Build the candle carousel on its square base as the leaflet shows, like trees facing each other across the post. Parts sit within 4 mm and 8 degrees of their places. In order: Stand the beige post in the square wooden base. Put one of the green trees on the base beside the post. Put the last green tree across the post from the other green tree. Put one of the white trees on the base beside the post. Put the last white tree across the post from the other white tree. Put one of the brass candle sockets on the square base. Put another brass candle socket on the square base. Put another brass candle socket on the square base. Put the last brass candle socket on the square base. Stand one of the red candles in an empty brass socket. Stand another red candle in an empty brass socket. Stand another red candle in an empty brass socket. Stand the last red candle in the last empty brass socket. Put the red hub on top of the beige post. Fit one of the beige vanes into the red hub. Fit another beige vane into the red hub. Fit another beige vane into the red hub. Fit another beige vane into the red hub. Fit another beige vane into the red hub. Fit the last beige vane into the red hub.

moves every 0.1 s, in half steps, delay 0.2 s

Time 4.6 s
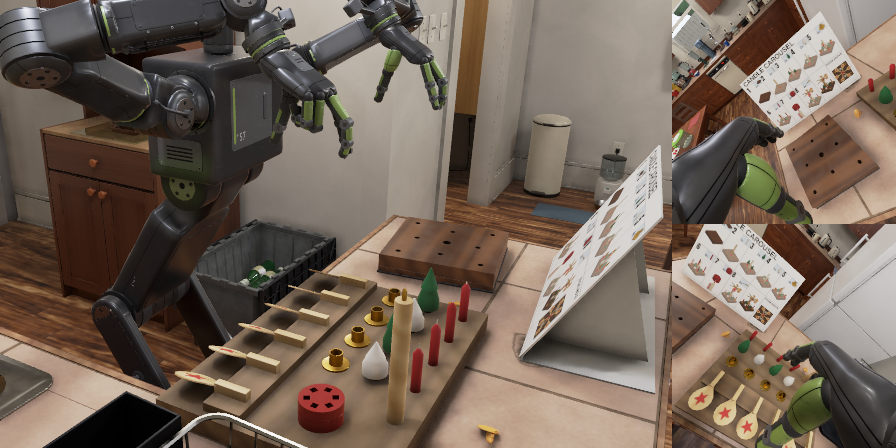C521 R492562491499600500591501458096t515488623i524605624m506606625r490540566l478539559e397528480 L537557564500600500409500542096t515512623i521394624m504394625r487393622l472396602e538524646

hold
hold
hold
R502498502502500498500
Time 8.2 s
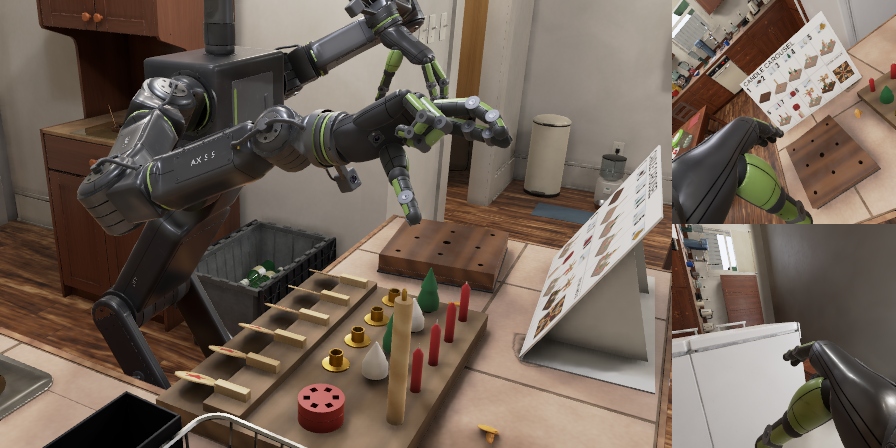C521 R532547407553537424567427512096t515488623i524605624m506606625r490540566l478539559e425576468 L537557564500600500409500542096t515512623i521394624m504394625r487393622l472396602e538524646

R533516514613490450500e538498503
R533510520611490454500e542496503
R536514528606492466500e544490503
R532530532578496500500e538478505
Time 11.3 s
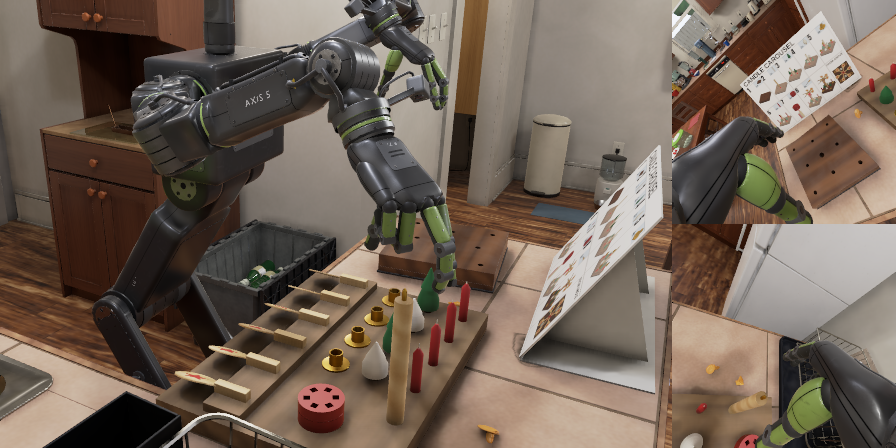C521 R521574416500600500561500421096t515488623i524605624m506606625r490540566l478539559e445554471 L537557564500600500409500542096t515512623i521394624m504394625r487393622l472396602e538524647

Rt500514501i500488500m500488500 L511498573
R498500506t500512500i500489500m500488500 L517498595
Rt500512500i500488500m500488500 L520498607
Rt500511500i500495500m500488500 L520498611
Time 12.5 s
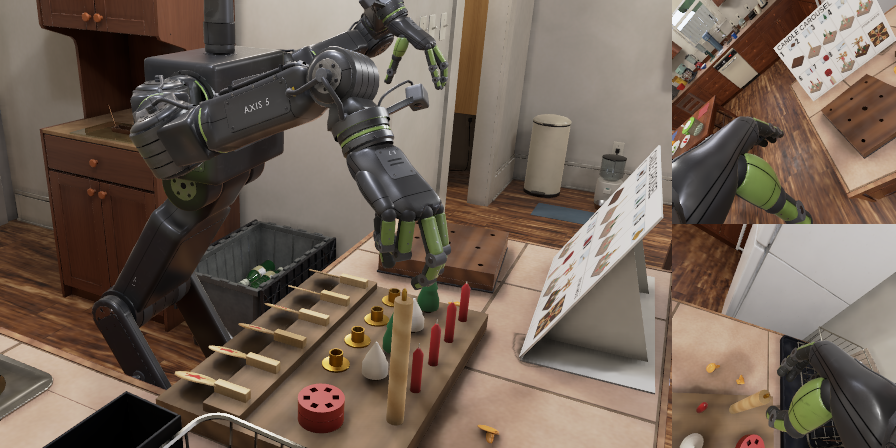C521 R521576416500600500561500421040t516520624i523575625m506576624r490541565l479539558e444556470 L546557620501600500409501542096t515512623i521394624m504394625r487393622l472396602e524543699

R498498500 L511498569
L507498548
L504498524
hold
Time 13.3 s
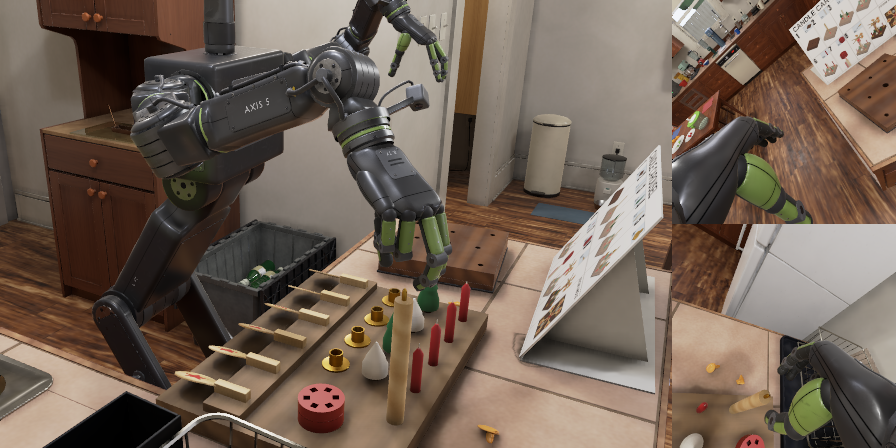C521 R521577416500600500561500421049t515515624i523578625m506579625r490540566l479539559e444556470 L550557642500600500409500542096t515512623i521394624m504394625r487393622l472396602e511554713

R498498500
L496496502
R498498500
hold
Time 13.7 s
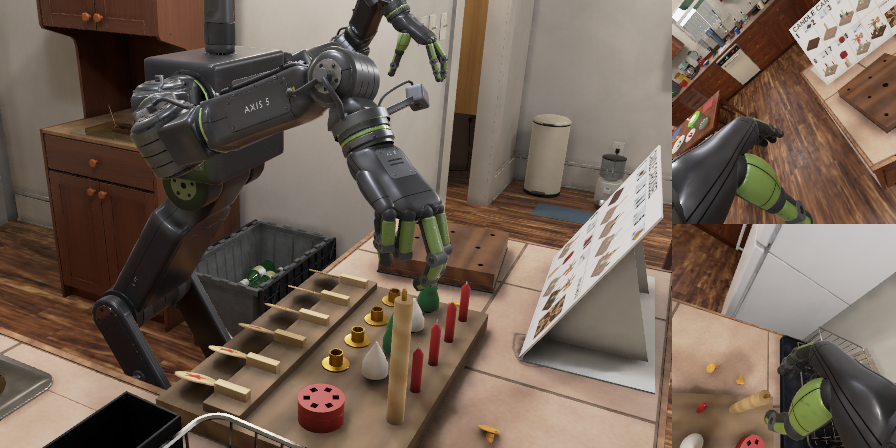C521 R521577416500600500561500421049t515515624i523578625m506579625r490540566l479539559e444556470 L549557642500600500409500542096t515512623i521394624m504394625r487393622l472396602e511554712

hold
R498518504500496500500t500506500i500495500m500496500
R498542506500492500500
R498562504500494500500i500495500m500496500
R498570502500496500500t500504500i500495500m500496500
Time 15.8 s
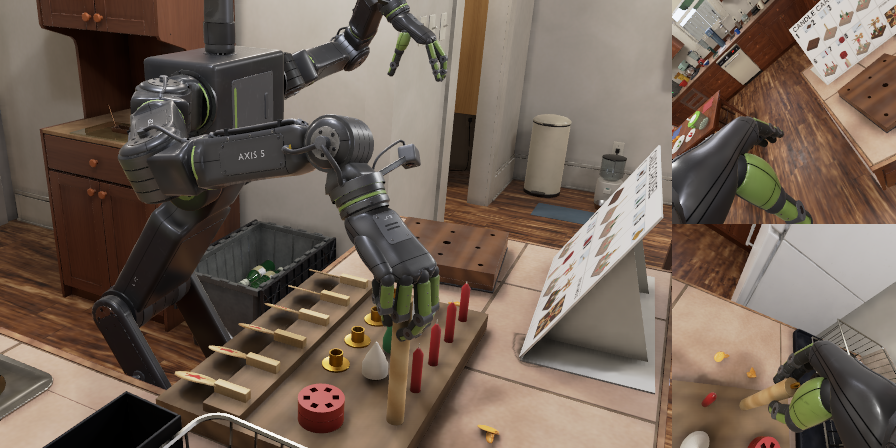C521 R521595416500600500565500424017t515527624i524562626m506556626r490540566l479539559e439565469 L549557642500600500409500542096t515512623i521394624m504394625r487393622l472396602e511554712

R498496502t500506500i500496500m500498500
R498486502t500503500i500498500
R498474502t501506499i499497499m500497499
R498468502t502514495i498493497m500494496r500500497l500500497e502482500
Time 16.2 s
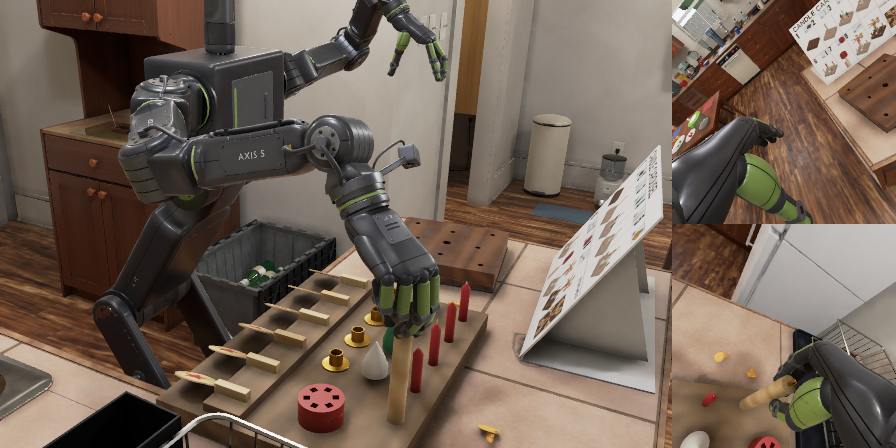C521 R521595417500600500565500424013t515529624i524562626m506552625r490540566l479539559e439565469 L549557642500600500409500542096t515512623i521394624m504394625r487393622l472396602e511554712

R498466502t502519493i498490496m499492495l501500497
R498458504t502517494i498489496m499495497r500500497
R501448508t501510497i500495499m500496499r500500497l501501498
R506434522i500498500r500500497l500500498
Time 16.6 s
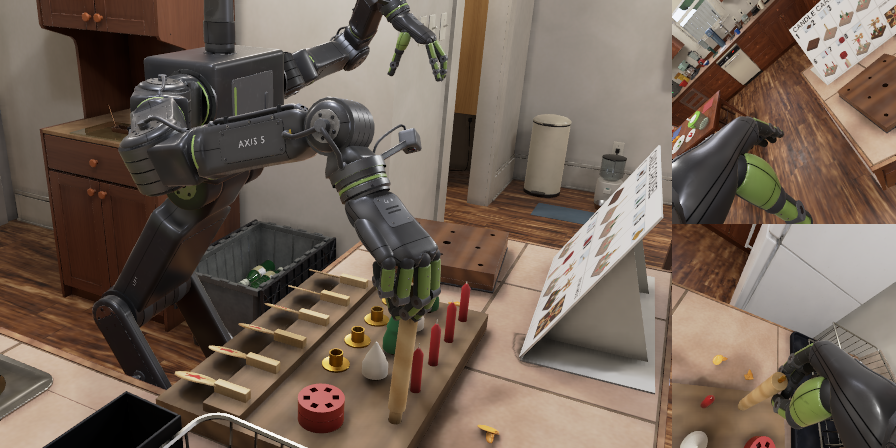C521 R521589417500600500565500424000t516539621i523556623m506546622r490540563l479539557e440561469 L549557642500600500409500542096t515512623i521394624m504394625r487393622l472396602e511553713

R511426537500498500500t498494504i501508503m501504503r500500504l500500504
R518428559500496500500t498495504
R523436577500496500500t498498503
R521454571500496500500t498503501l500500501
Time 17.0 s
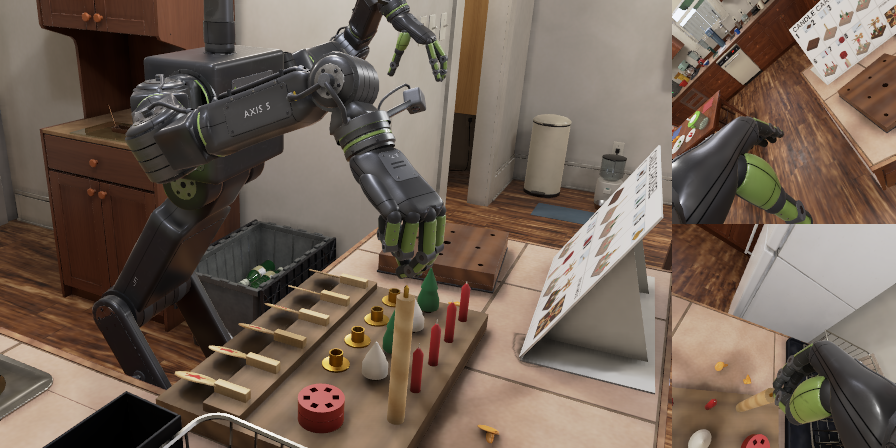C521 R523576421500600500565500424000t517542622i523555624m506547623r491540562l479539556e443556470 L549557642500600500409500542096t515512623i521394624m504394625r487393622l472396602e511553713

R509478537t499502500i500498500m500499500
R501494510t500510496i500493498m499496498r500500499l500500498
Rt501517493i499489497m499492496r500500497l500500497
R496498500500500500500t501513495i499493498m499494497l501500497
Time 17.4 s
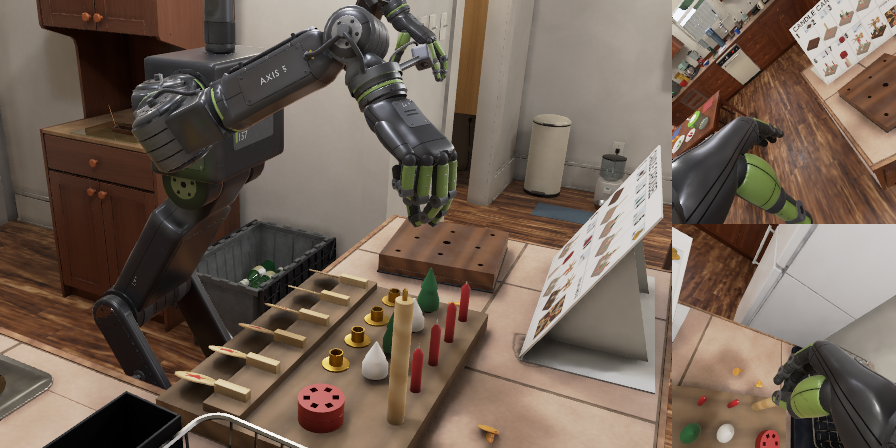C521 R527567434500600499567500426000t515540625i523561626m507550625r490540566l479539560e445554471 L549557643500600500409500542096t515512623i521394624m504394625r487393622l472396602e511553713

Rt499501500i500501501m500498499r500500497l501501497
Rt499500500m500499499r500500497
Rt499500500r500500497l500500498
Rr499501498l499500498
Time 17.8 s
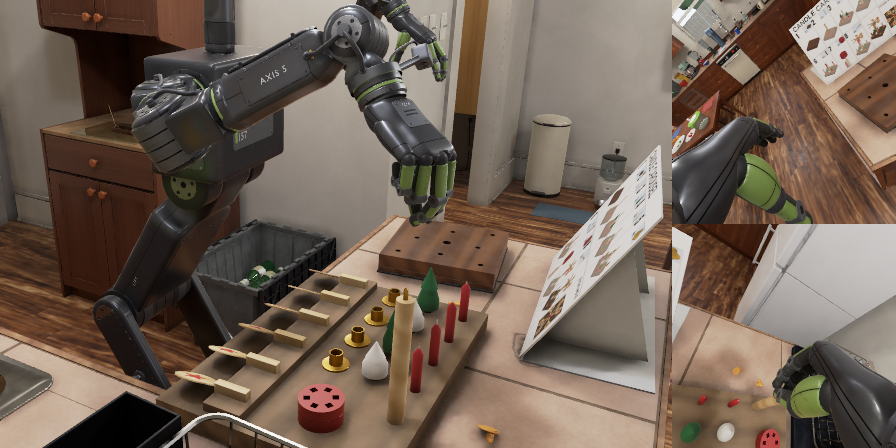C521 R526567434500600500567500426000t516544623i523555625m506550625r491540563l479540556e445553471 L549557642500600500409500542096t515512623i521394624m504394625r487393622l472396602e511553713

Rl500500499
hold
R498498500r500501501l500500501
Rl500500501
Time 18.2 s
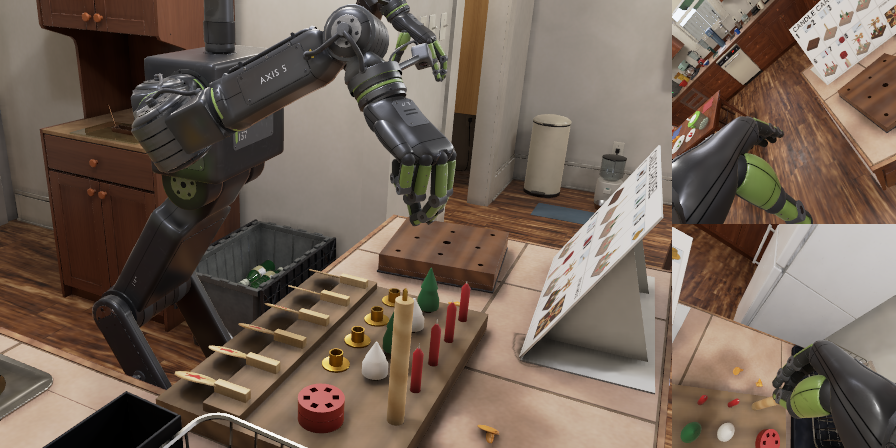C521 R526567434500600500567500426000t516543624i523556625m506550625r490541560l478540554e445553471 L549557642500600500409500542096t515512623i521394624m504394625r487393622l472396602e511553713

hold
R498486498t499495500i500505500m500505500r500500501l501500501
R495476492t499483501i501514500m500517501r500499503l501499503
R490480479t499474501i500520500m501525501r500498504
R485492465500502500500t500478500i500517500m500522500l500499503
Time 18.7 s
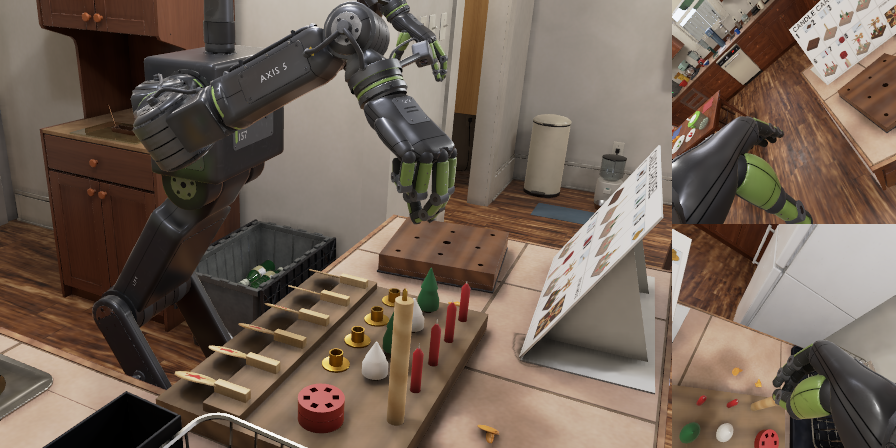C521 R526565433500600500567500426000t516541624i523559625m506553625r490541561l479540555e445553471 L549557642500600500409500542096t515512623i521394624m504394625r487393622l472396602e511553713

R482510451500504498500r500500502
R480530443l500500502
R480546447500502500500r500501501
R485552461500502500500
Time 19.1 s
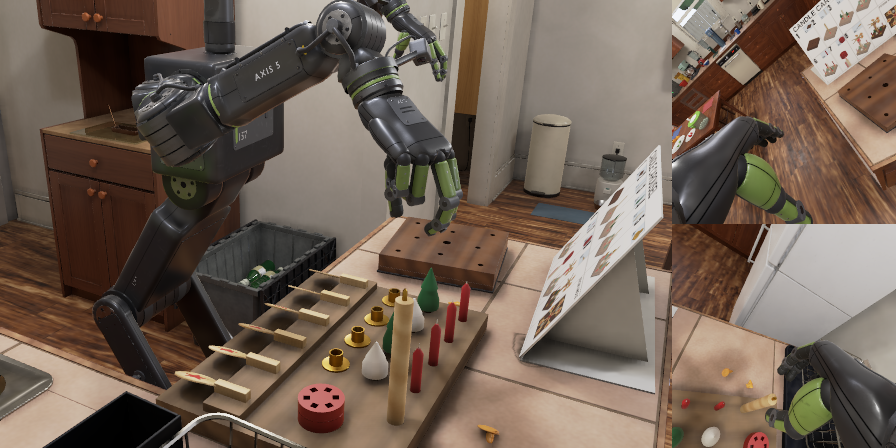C521 R524565424500600500566500425047t515516624i524578625m506578625r490540565l479539559e446552471 L549557642500600500409500542096t515512623i521394624m504394625r487393622l472396602e511553713

R490548479
R493538492
R498520500
R498506500
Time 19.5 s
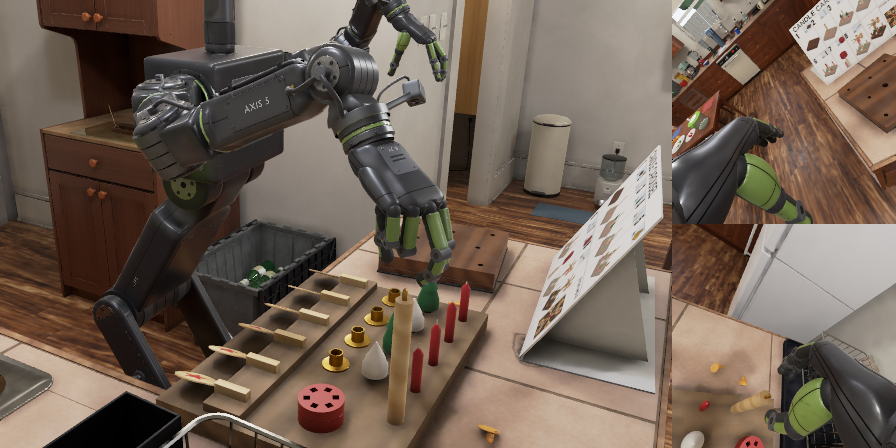C521 R522576417500600500565500424049t515515624i524579625m506579625r490540566l479539560e445556471 L549557642500600500409500542096t515512623i521394624m504394625r487393622l472396602e511553713

hold
R498498502
R498500502
R498516502
R498534502
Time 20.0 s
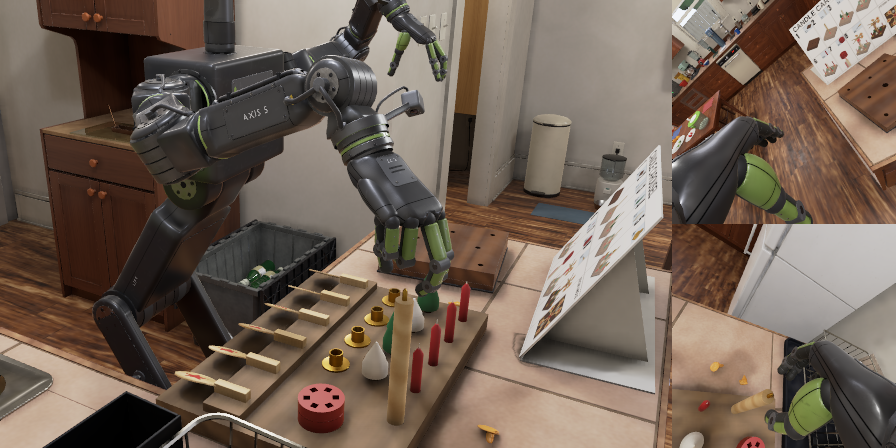C521 R522578416500600500565500424049t515515624i524579625m506579625r490540566l479539560e444558470 L549557642500600500409500542096t515512623i521394624m504394625r487393622l472396602e511553713

R498552502
R498562502
R498554502e484518497
R498538502
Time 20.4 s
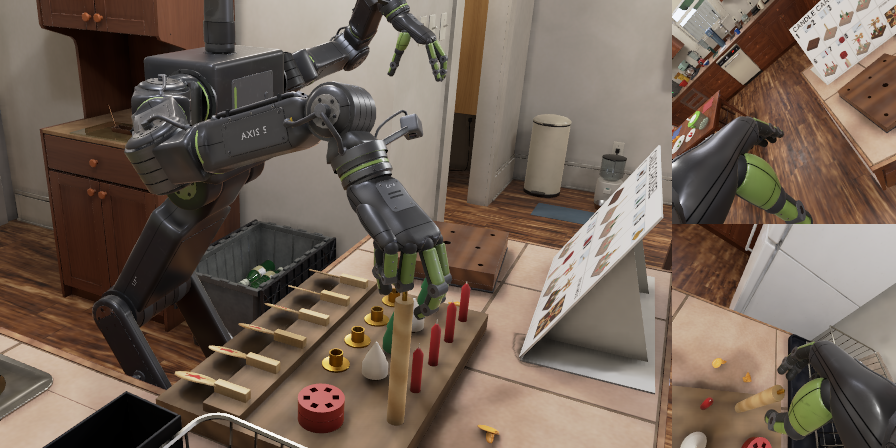C521 R522588417500600500565500424049t515515624i524579625m506579625r490540566l479539560e442561469 L549557642500600500409500542096t515512623i521394624m504394625r487393622l472396602e511553713

R498518502
hold
hold
Rt500505500i500496500m500495500
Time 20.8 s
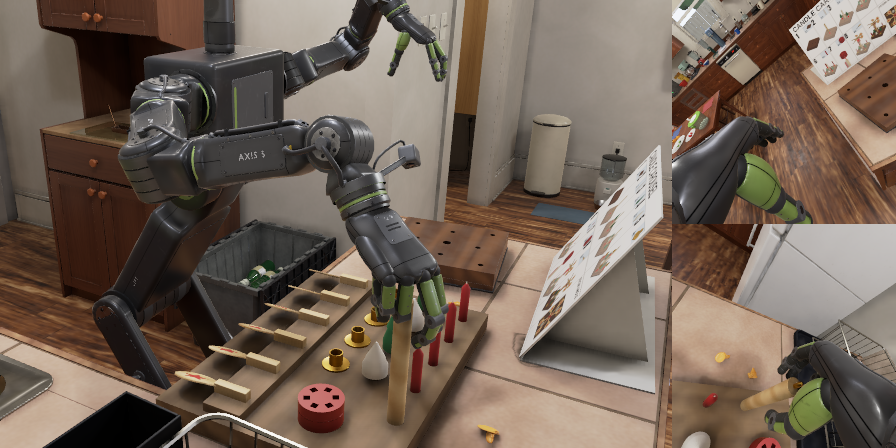C521 R522595417500600500565500424049t515515624i524579625m506579625r490540566l479539560e439564469 L549557642500600500409500542096t515512623i521394624m504394625r487393622l472396602e511553713

Ri500495500
Rt500505500i500495500m500495500
Rt500504500i500496500m500495500
Ri500496500m500495500
Rt500503500i500496500m500495500
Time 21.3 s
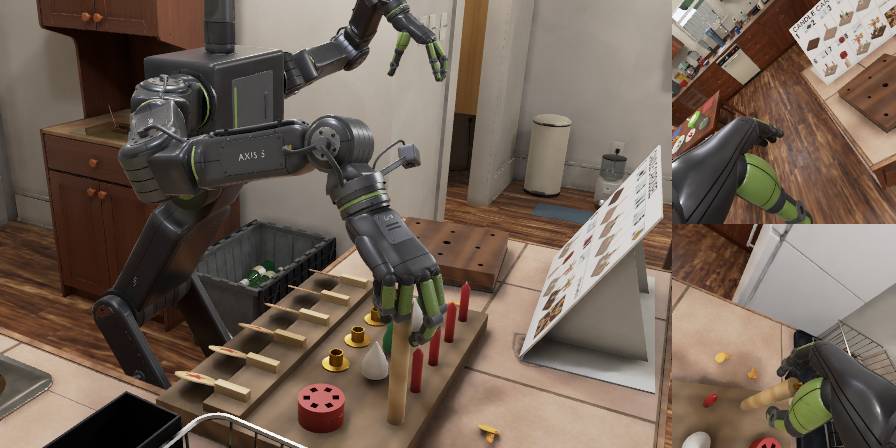C521 R522595417500600500565500424039t515520624i524574625m506574625r490540566l479539560e439564469 L549557642500600500409500542096t515512623i521394624m504394625r487393622l472396602e511553713

Rt500503500i500496500m500495500
Rt499504500i500496500m500495500
Ri500496500m500495500
Rt500504500i500496500m500495500
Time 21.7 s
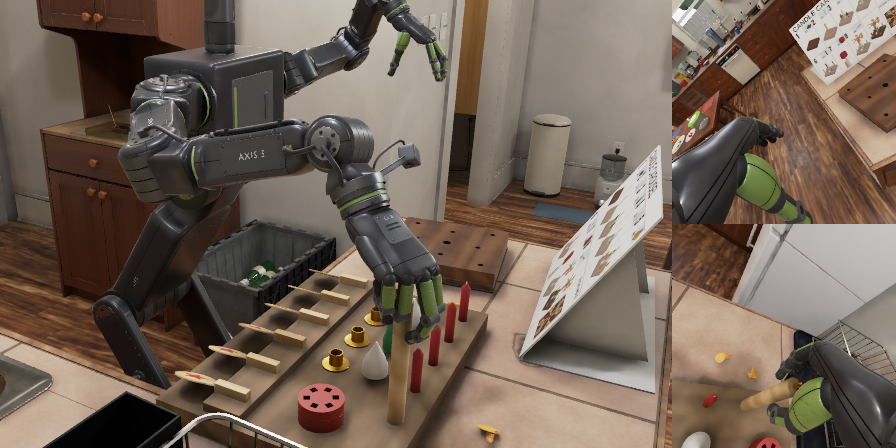C521 R522595417500600500565500424030t516523624i524569625m506567625r490540566l479539560e439564469 L549557642500600500409500542096t515512623i521394624m504394625r487393622l472396602e511553713

Rt500504500i500496500m500495500
Rt500504500i500496500m500495500
Rt500504500i500496500m500495500
Rt500499500i500495500m500500499
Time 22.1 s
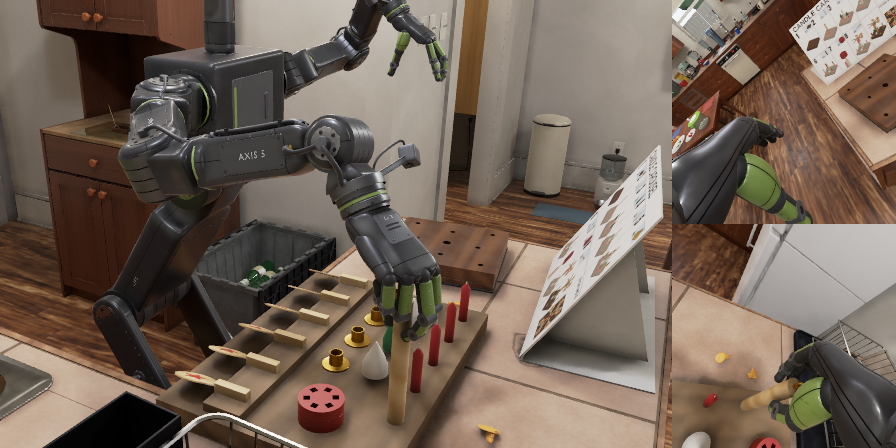C521 R522595417500600500565500424020t515528624i524564625m506561625r490540566l479539560e439564469 L549557642500600500409500542096t515512623i521394624m504394625r487393622l472396602e511553713

Ri500495500m500501499
Rt500506499i500499500m500497499
Rt501515496i499497498m500493498r500500498l500500498
Rt501515496r500500497l501500497
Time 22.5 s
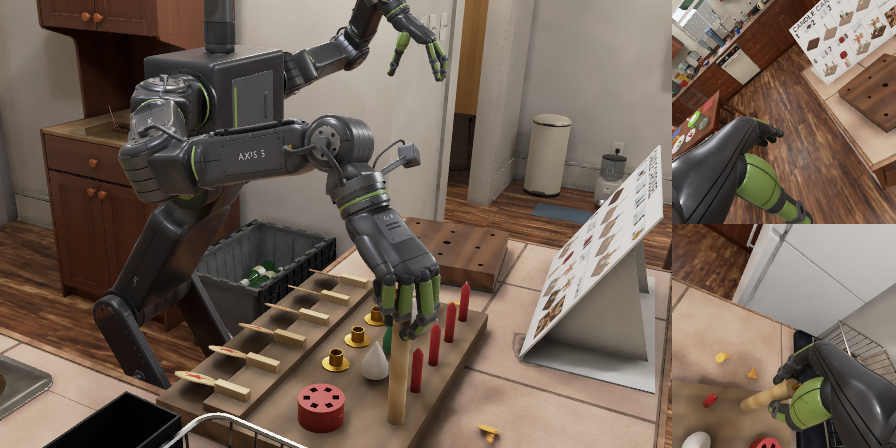C521 R522595417500600500565500424018t515527625i524560626m506560625r490540566l479539560e439564469 L549557642500600500409500542096t515512623i521394624m504394625r487393622l472396602e511553713

Rt501514496i499495498m499492497r500500497
Rt501514496i499493498r500500497l501501497
Rr500500497
Rt501515496r500500497l500500498
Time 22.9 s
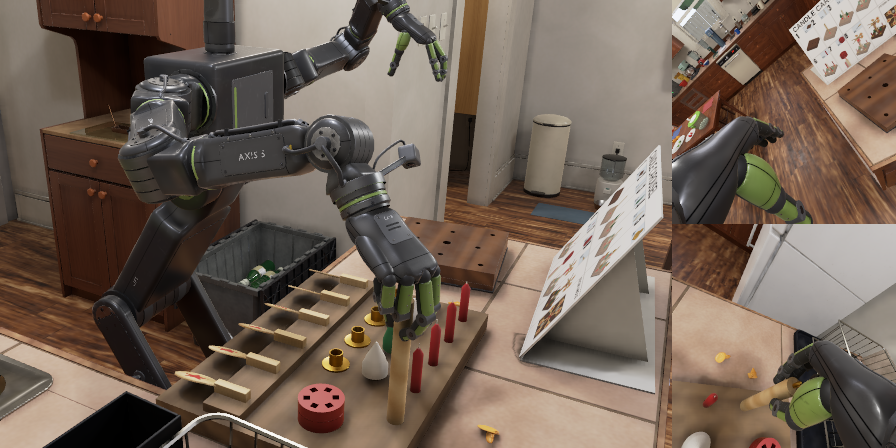C521 R522595417500600500565500424015t515530624i524561625m506559625r490540563l479539557e439564469 L549557642500600500409500542096t515512623i521394624m504394625r487393622l472396602e511553713

Rr500500497l500500498
hold
Rm500492497r500501497l500501498
hold
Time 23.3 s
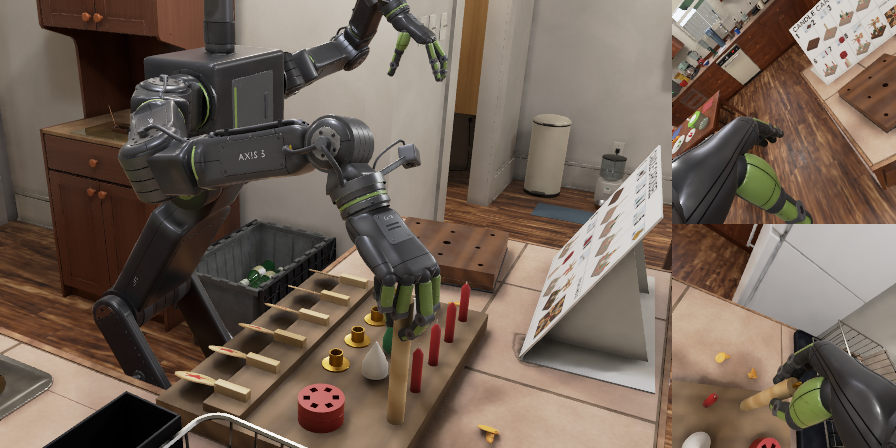C521 R522595417500600500565500424014t515530624i524560625m506558625r490540560l479540554e439564469 L549557642500600500409500542096t515512623i521394624m504394625r487393622l472396602e511553713

hold
Rm500491496r499501499l500501499
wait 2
Rr500501499l500500499
Rt501516495
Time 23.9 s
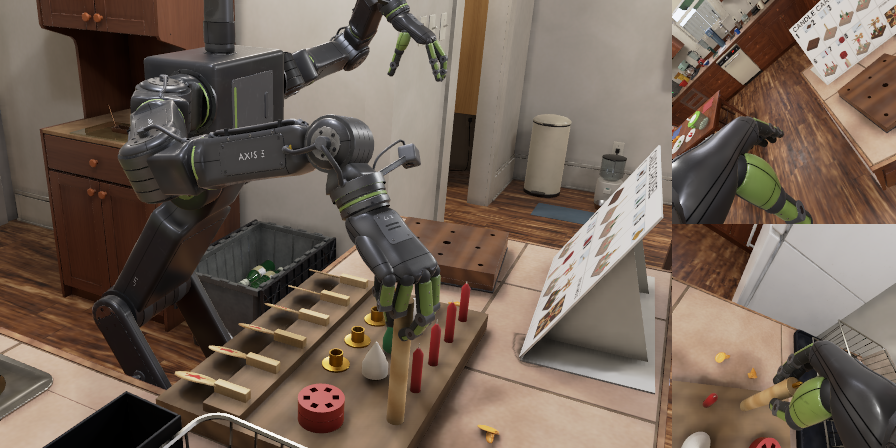C521 R522595417500600500565500424014t515530624i524560625m506558626r490542557l478542552e439564469 L549557642500600500409500542096t515512623i521394624m504394625r487393622l472396602e511553713

Ri498493497r500501499
Rm499491495
Rt501517495i498492497m499490495
hold
Rt501518495
Rt501518494
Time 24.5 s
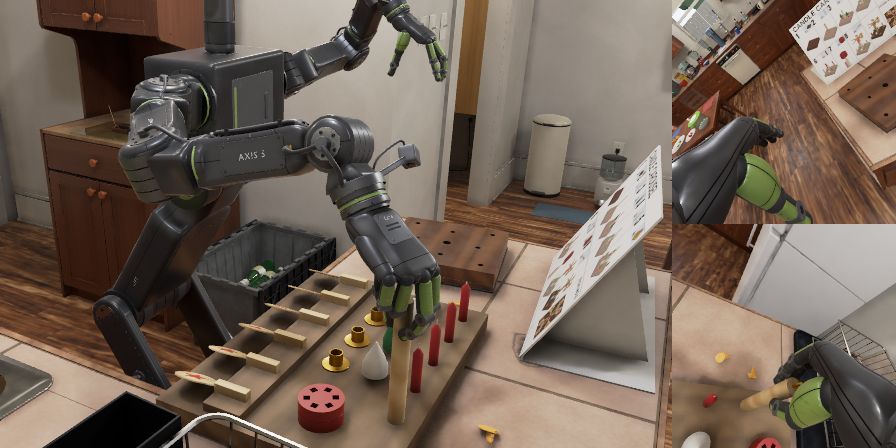C521 R522595417500600500565500424014t515530624i523560625m506558625r490543556l478542551e439564469 L549557642500600500409500542096t515512623i521394624m504394625r487393622l472396602e511553713

R498486500t501519494
R498474500i499491497m500490495
R498468502m500489495
R498468504
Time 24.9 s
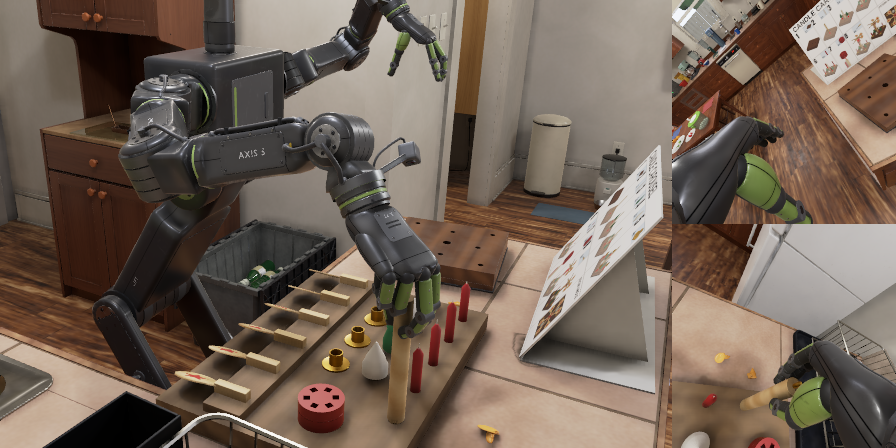C521 R522594417500600500565500424014t515530624i523560625m506558625r490543556l478542551e440564469 L549557642500600500409500542096t515512623i521394624m504394625r487393622l472396602e511553713

R498458504
R501448508
R505436520500496500500
R511428535500492500500
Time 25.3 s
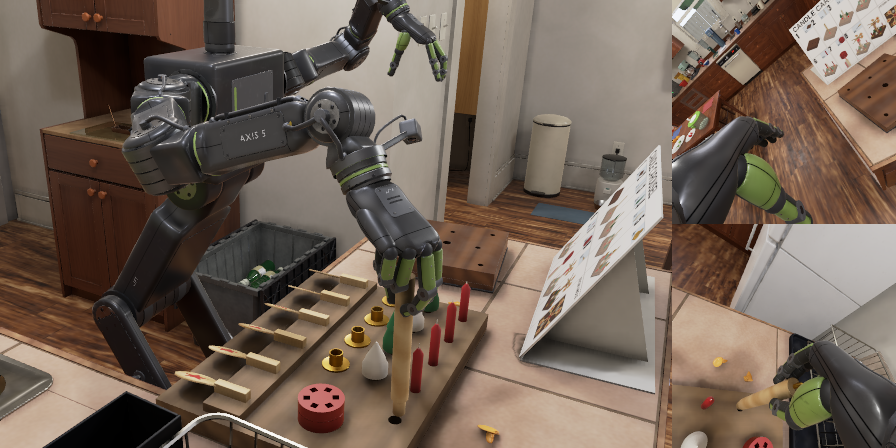C521 R522586417500600500565500424014t516530624i524560625m507558625r490543556l478542551e441561469 L549557642500600500409500542096t515512623i521394624m504394625r487393622l472396602e511553713

R516426557500488500500
R521432577500484500500
R526446590500480500500
R529458598500478500500e508486503
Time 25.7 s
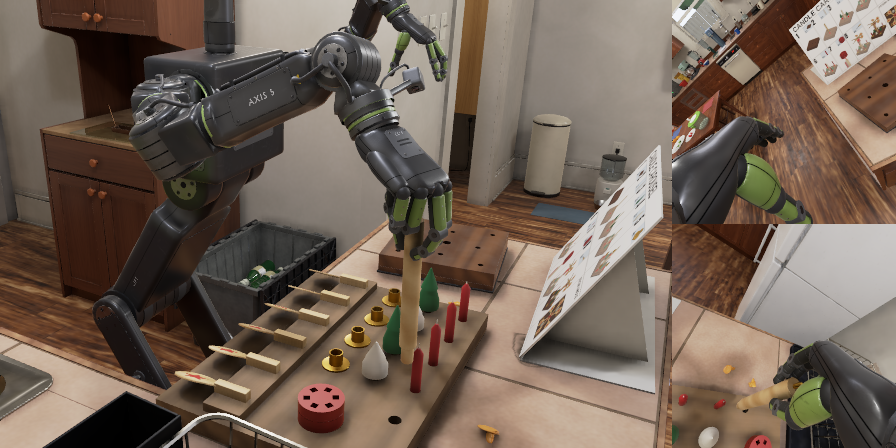C521 R525571426500600500570500429014t516530624i524560625m507558625r490543556l478542551e444556470 L549557642500600500409500542096t515512623i521394624m504394625r487393622l472396602e511553713

R531466602500478500500e510488505
R531474602502476500500e514490505
R531482604502476500500
R531484604502476500500
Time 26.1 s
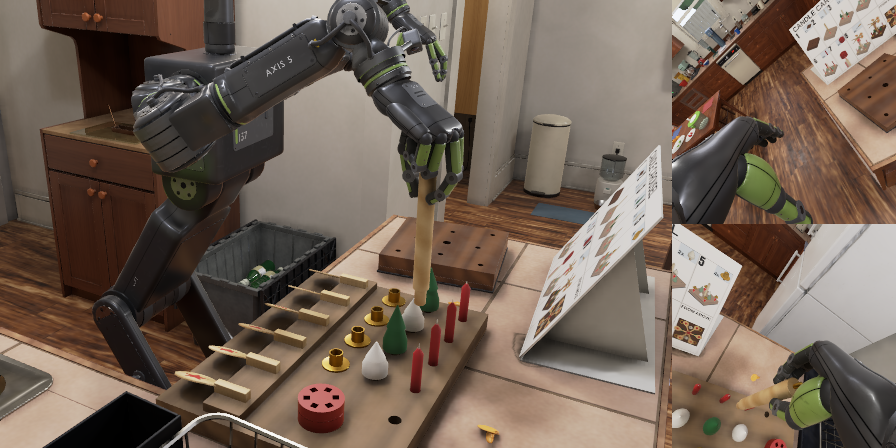C521 R531563448500600499581499441014t516530624i524560625m507558625r490543556l478542551e445553471 L549557642500600500409500542096t515512623i521394624m504394625r487393622l472396602e511554713

R532492606502476502500
R529492604500476500500
R531494604500476500500
R532496606502476500500
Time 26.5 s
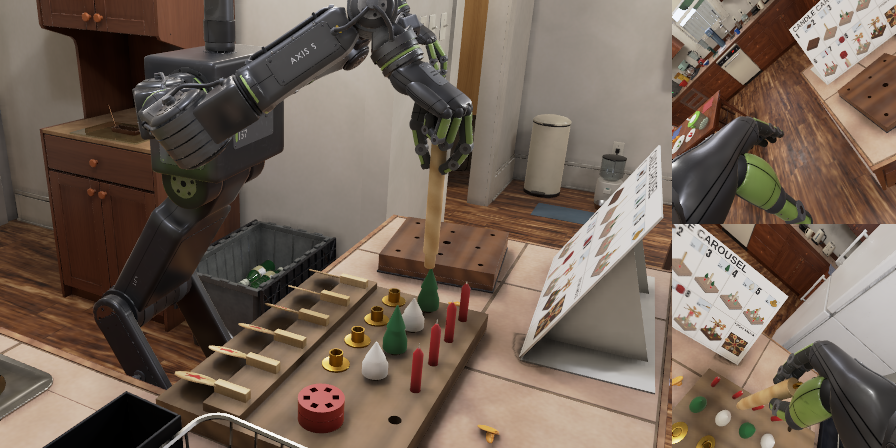C521 R538561471500600500590500457014t516530624i524560625m507558625r490543556l478542551e450553473 L549557642500600500409500542096t515512623i521394624m504394625r487393622l472396602e511553713

R532500606502476500500e539494519
R531502604500476500500
R529502604500478500500
R529502604502478500500
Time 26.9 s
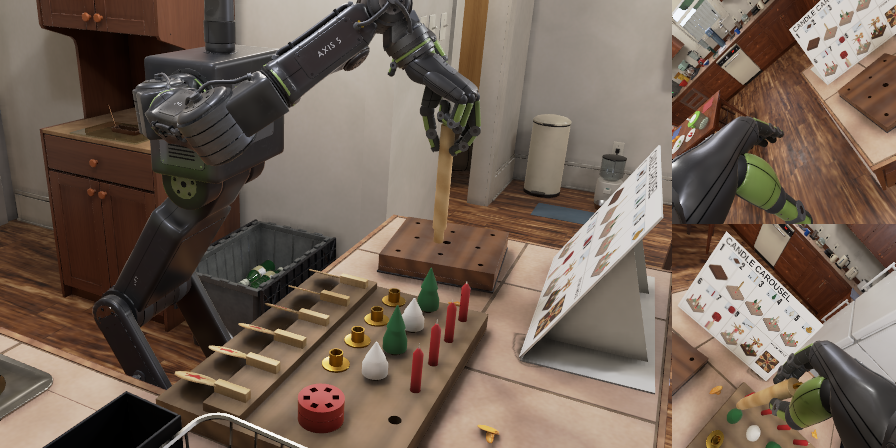C521 R544561494499600500597501474014t516530624i524560625m507558625r490543556l478542551e459552476 L549557643500600500409500542096t515512623i521394624m504394625r487393622l472396602e511553713

R531508604502476500500t500519494i498492498m499488494
R531510602502476500500
R529514602500476498500
R529518600500476498500e547502539
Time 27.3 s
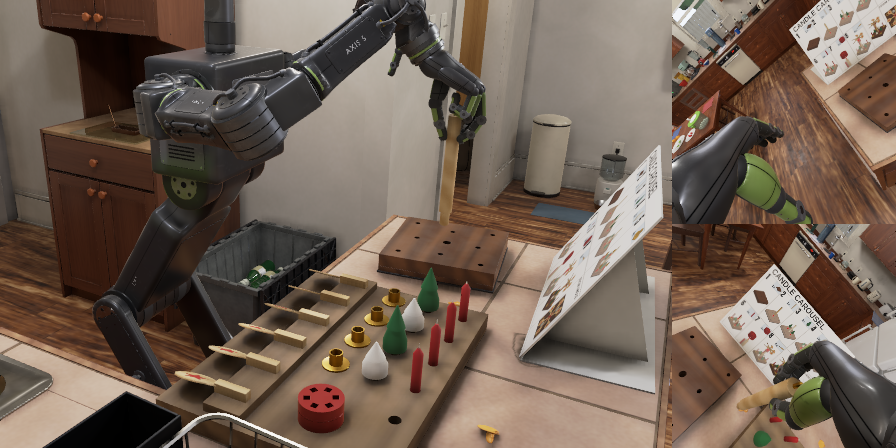C521 R551562517499600500600501491014t515530624i523560625m507558625r490543556l478542551e469552483 L549557643500600500409500542096t515512623i521394624m504394625r487393622l472396602e511553713

R529526598502478500500e545504541
R527532594502480500500
R522540579500482500500
R516544559500486498500
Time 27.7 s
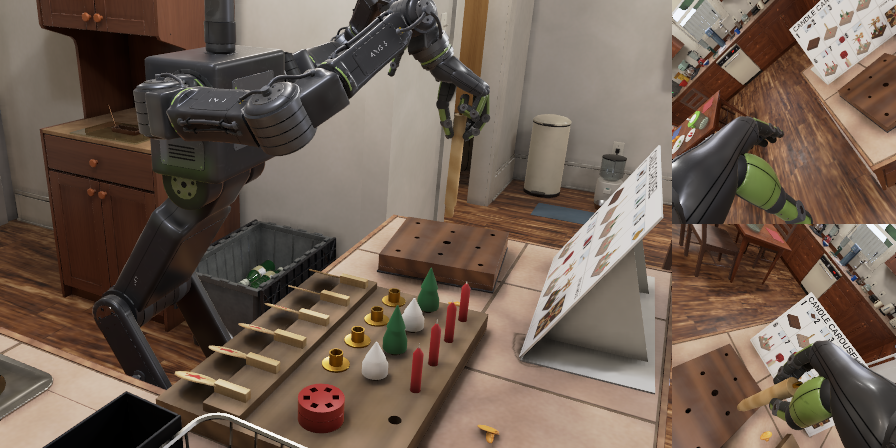C521 R558568540499600501600501509014t515530624i523560625m506558625r490543556l478542551e480552492 L549557643500600500409500542096t515512623i521394624m504394625r487393622l472396602e511553713

R508544533502492498500
R501540514
R498524502500498500500
hold
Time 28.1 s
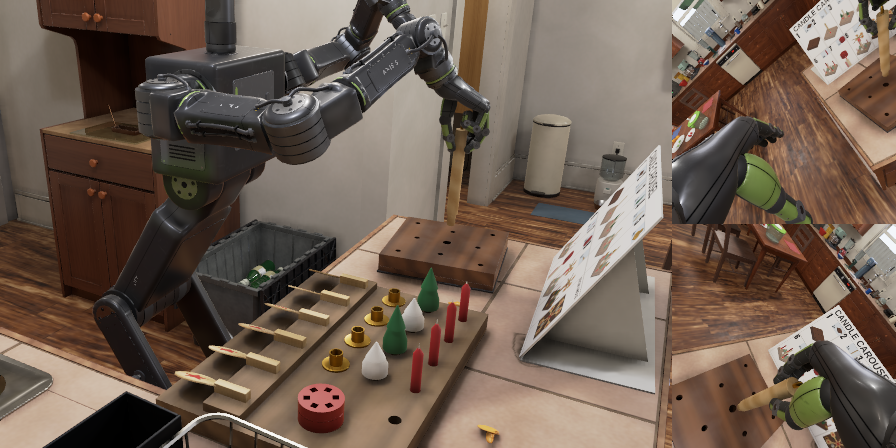C521 R561577551499600501598501517014t515530624i523560625m506558625r490543556l478542551e485558498 L549557643500600500409500542096t515512623i521394624m504394625r487393622l472396602e511553712

R496498500
hold
hold
R496502500
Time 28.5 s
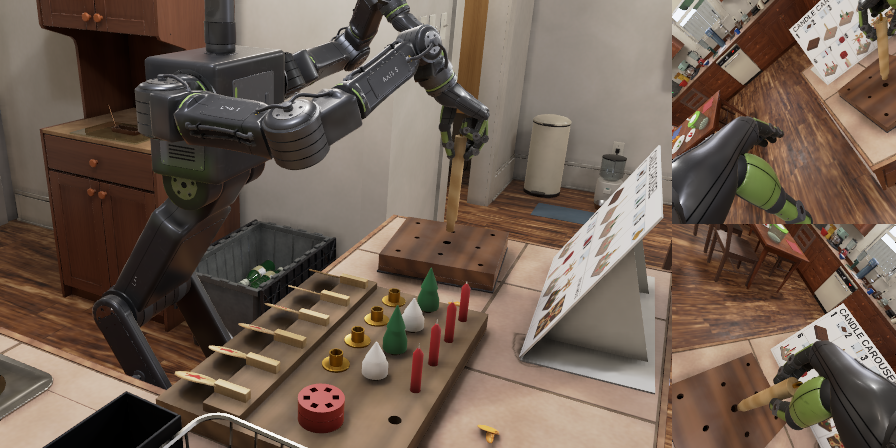C521 R561580552499600500598501518014t515530624i523560625m506558625r490543556l478542551e485560498 L549557643500600500409500542096t515512623i521394624m504394625r487393622l472396602e511553712

R496510500
R494514500
R494514502
R494512502
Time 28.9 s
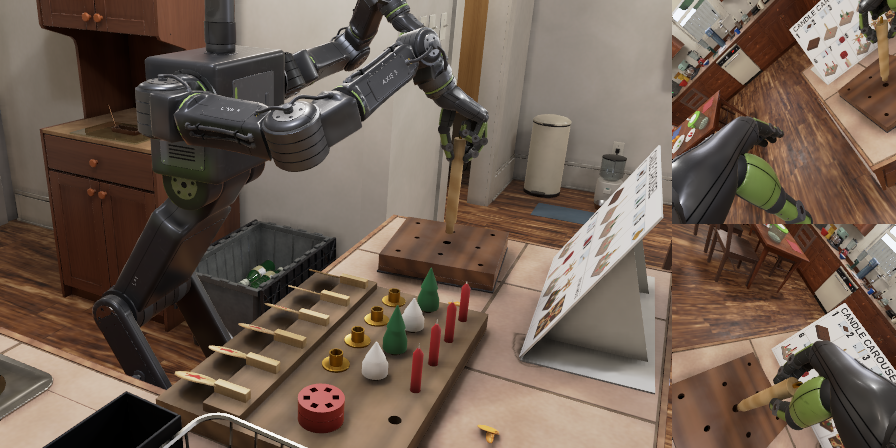C521 R561581552499600500598501518014t515530624i523560625m506558625r490543556l478542551e485560498 L549557643500600500409500542096t515512623i521394624m504394625r487393622l472396602e511553712

R496512502
R496510500
R496506500
hold
